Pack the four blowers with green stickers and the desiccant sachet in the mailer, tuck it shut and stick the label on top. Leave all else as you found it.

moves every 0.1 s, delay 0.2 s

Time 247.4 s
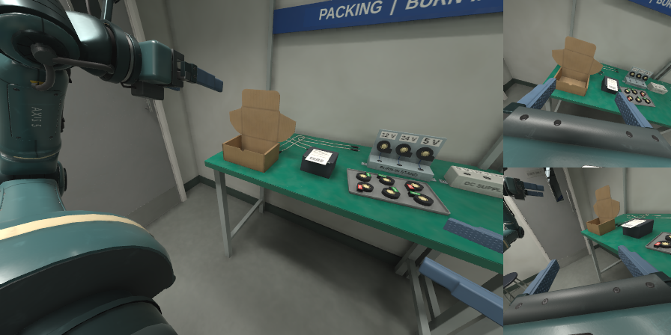C531 R570551290444511582583503556110e610594189 L476507350547532582588496452110e400544316 E535531

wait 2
L499501502499500500500
L499501506498500499500
L498502509496499499500
L497504512495499499500e504503505
L497505515494499499500e506507508
L498507519493500499500e508506508
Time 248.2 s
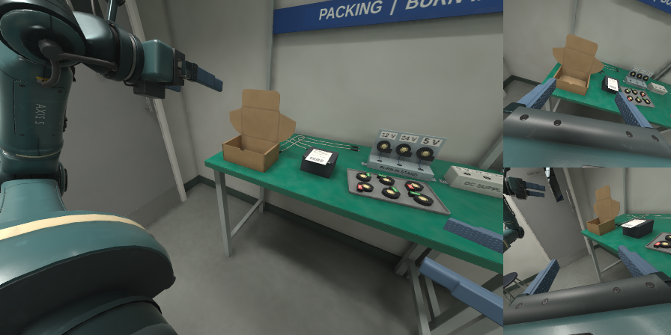C531 R570551290444511582583503556110e610594189 L475508353546535581588493453110e400544316 E535531

L499509521491500499500e509504509
L500511523490500499500e510505510
L503513523490500500500e511505511
L507515523489501500500e514504513
L513516523488503501500e516504515
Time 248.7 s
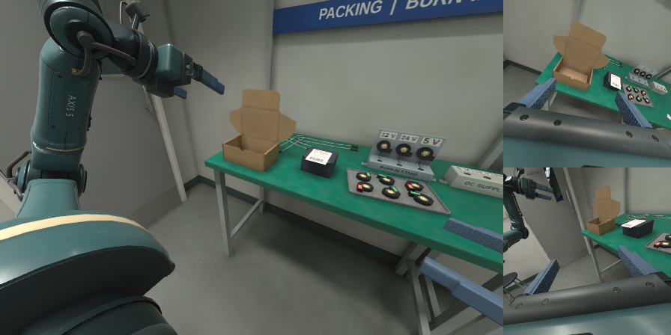C531 R570551290444511582583503556110e610594189 L474513364547547575588484455110e404547320 E535531

L519517521488505502500e520501517
L526517517489506502500e520499516
L531517512490507503500e524496517
L536515509490508504500e527493518
L540512505491509505500e527490517
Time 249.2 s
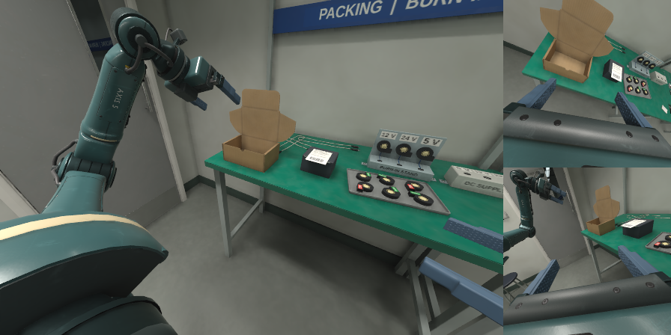C531 R570551290444511582583503556110e610595189 L485522375551563559585477452110e414548329 E535531

L540509502493509506500e528485516
L539508499494508507500e527484514
Re499498498 L537506498495507508500e527481511
L533504497497506509500e524478508
L528502497498505509500e523478506
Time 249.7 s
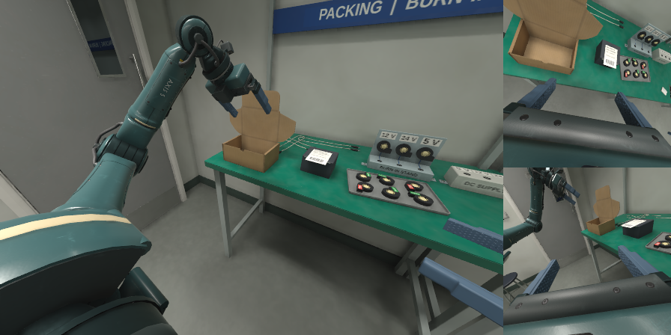C531 R570551290444511582583503556110e610595189 L506528376550577540579479442110e429543338 E535531

L525499498499504509500e522477504
L520498498500503508500e519478502
L516498498501502508500e515479500
L513498499501501507500e513480499
L510497500501500506500e512484499
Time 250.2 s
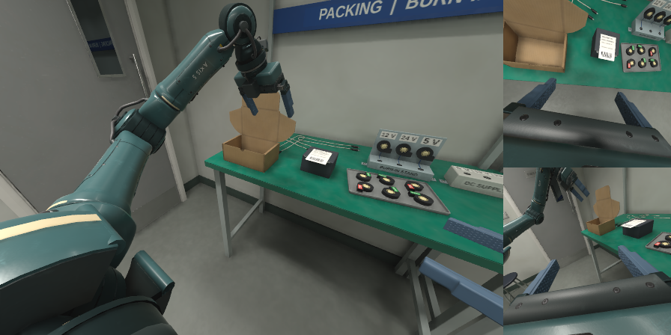C531 R570551290444511582583503556110e610594189 L520527375539586534577491437110e442530341 E535531

L506497500501500505500e510488499
L504497500501500503500e507491499
L503498500501500502500e504494499
Le501496499
hold
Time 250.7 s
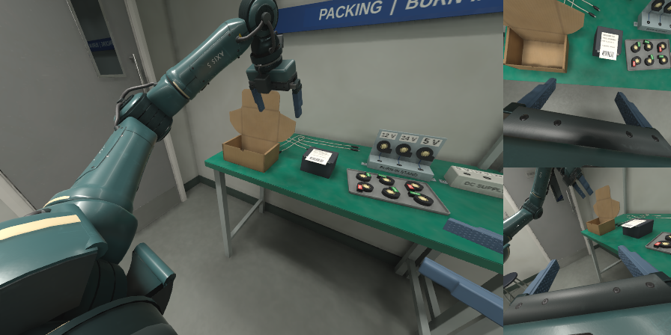C531 R570551290444511582583503556110e610594189 L524526375530588536577499436110e447522340 E535531

hold
hold
R500501500499500500500
R501505501496500499500
R504513503491501498500
R509522504484502498500e516480499
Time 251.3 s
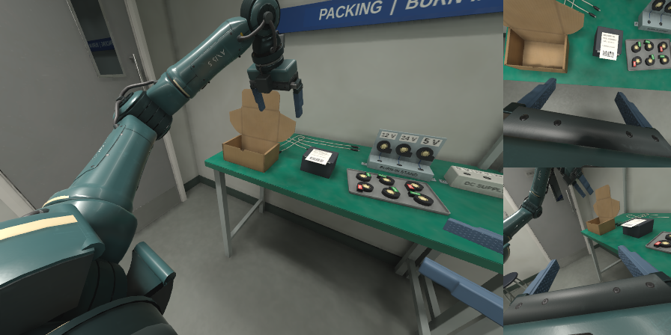C531 R570551290444512582583504556110e610594189 L524526375530588536577500436110e448521340 E535531

R517529503477505497500e522470496
R528535501472510495500e525462494
R542539496469516494500e524456490
R557538488467523494500e521452485
R571533478468531494500e515451481
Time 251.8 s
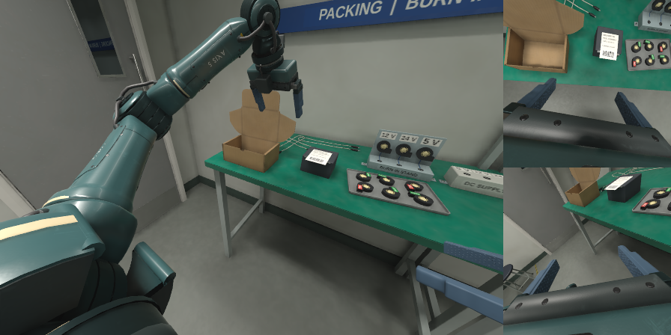C531 R579566291455547576589518541110e619582188 L524526375530588536577500436110e448521340 E535531

R581525467470537494500e510450475
R583516457474541495500e503455474
R581507449479543495500e497462472
R573500445484541496500e494466474
R562496445488538497500e491474475
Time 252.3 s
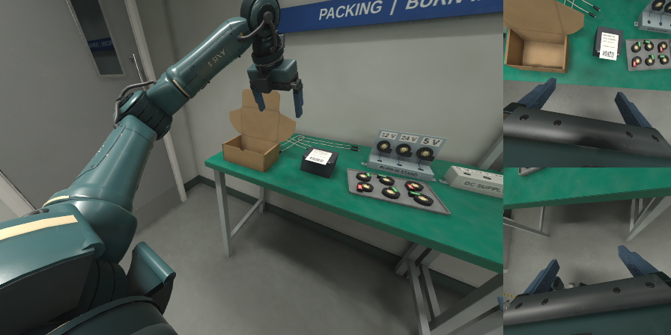C531 R620580275504586551594514468110e626556176 L524526375530588536577500436110e448521340 E535531

R547495451491532497500e492483479
R531496463494523498500
R517497478497514499500
R506499492
hold
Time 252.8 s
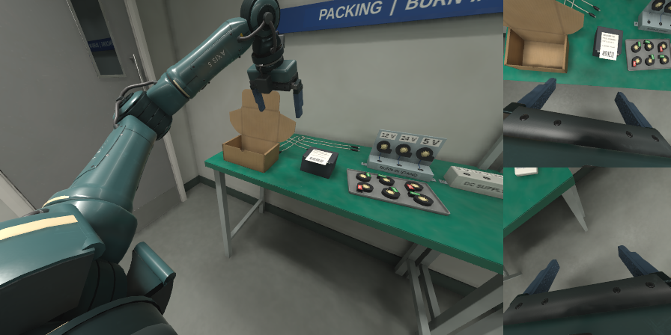C531 R647578249531592524559501420110e622543164 L524526375530588536577500436110e448521340 E535531

hold
hold
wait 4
B501501501
B506505506
B514510513
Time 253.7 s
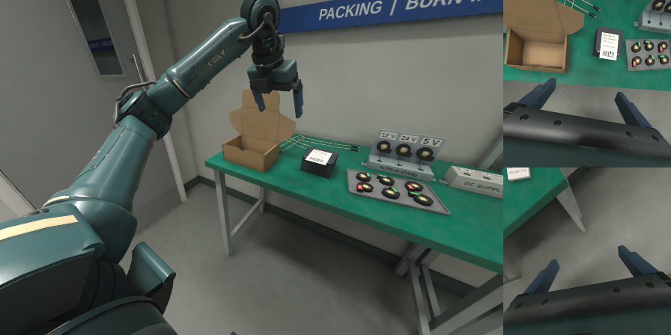C531 R648578248532592523558500418110e621542163 L524526375530588536577500436110e448521340 E535531

B522516519
B529522525
B535528531
B540532536
R499500501 B542534539
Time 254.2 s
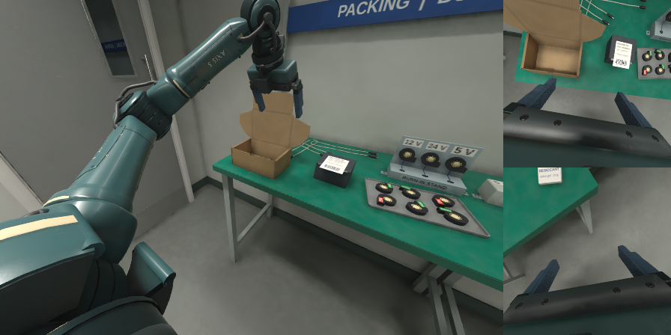C531 R648578249532592523558501418110e620542159 L524526375530588536577500436110e449521338 E535531

B544535541
B546537543
B546537543
B545536541
B543534539
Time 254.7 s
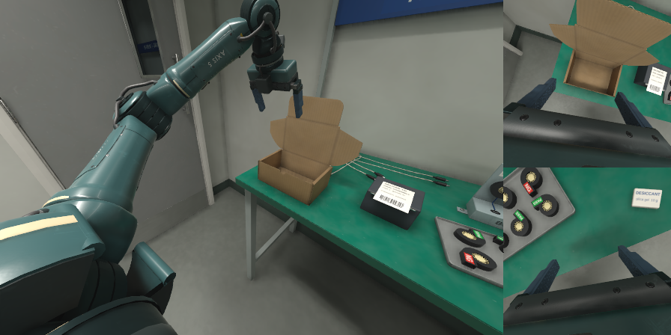C531 R648578248532592523558500418110e620542157 L524526375530588536577500436110e449521337 E535531

B539531536
B534527532
B528522526
B522516520
L500499499 B515511513
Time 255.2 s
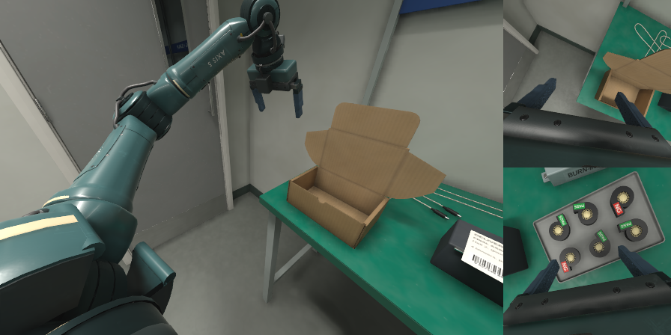C531 R648578248532592523558500418110e621542159 L524527375530588536577500436110e449521338 E535531

B507505506
hold
hold
hold
hold
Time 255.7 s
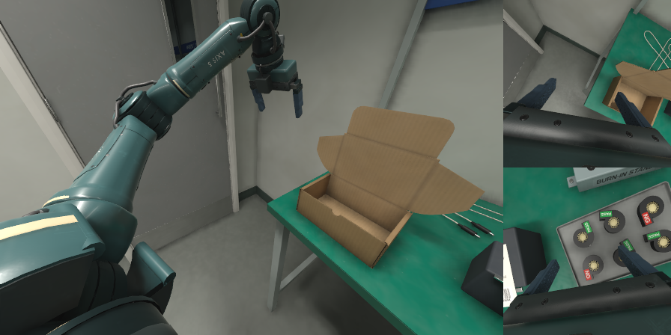C531 R648578248532592523558500418110e621542163 L524526375530588536577500436110e447521340 E535531

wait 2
E496500
E480503
E451507
E418512
E387516
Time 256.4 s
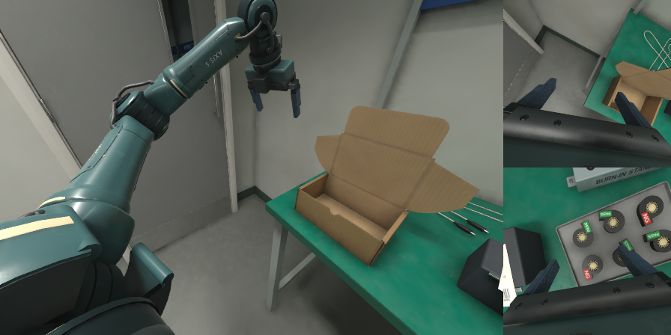C531 R647578252531592524560500420110e623542166 L521526375529588537579500438110e445521339 E534531

E366519
E356521
E358520
E373518
E398514
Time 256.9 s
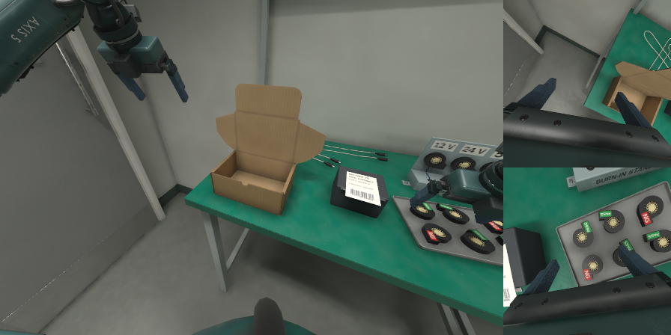C536 R611576328513592537594500466110e638541243 L437525361504588547600500492110e394519289 E500536

E433510
hold
hold
hold
hold
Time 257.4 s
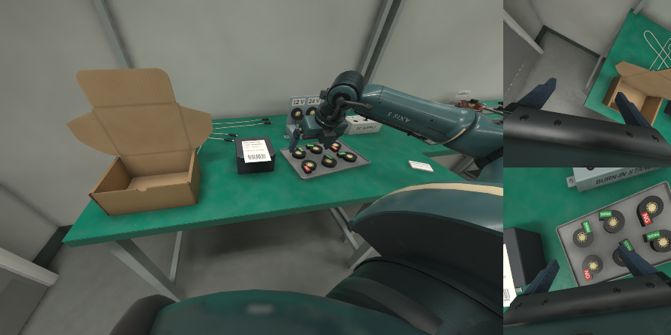C541 R548575369493592538598500517110e614539309 L381523312480588543591500542110e380518228 E470540

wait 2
R499500501500500500460
R496501505500501500460 L498502499502502500500
R492502509501502500460 L496504498505504501500
R490502511501502500467 L492506496508507502500
R492502511500502500500 L490507495510509502500
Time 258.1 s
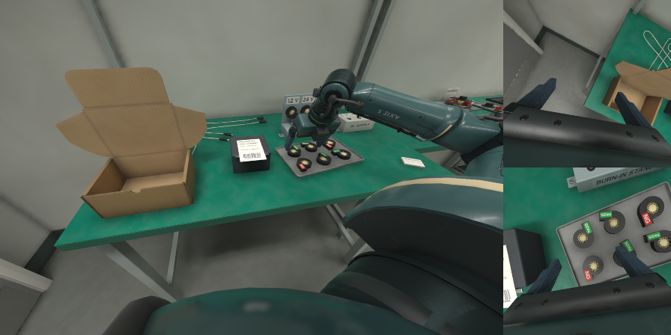C541 R545575371492592538598500518097e612540312 L379523310480588544590500543110e379518225 E469540

R495501507 L488509494512511502500
L488510493513512502500
L488509492513512503500
L488509492513512503500
L489509493513512503500
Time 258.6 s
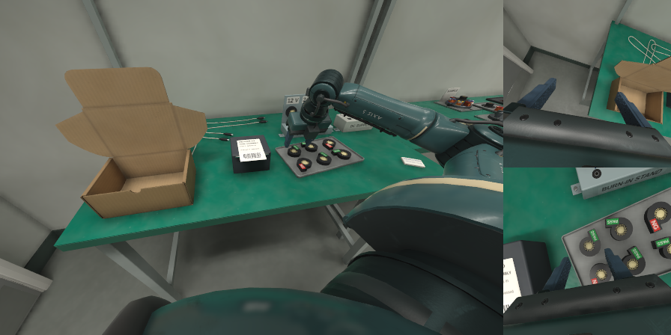C541 R542576375493592539599500516064e608544316 L374528307486577563597496525110e375528210 E469540

L489509492514512503500
L489508492513512502500
L490508493511510502500
L493506495508508502500
L496503496506505501500
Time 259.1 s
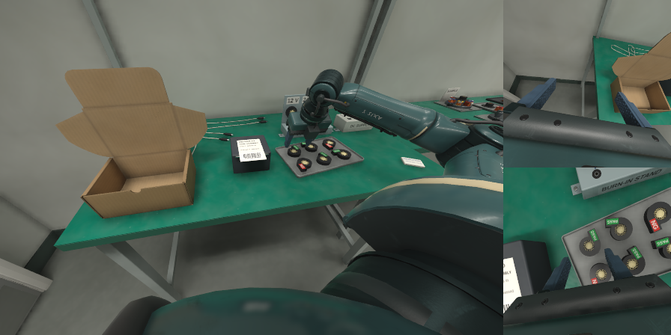C541 R542576375493592539599500516064e608544316 L368533303500558582600498502110e375537192 E469540

L497501498503502501500
hold
hold
hold
hold
hold
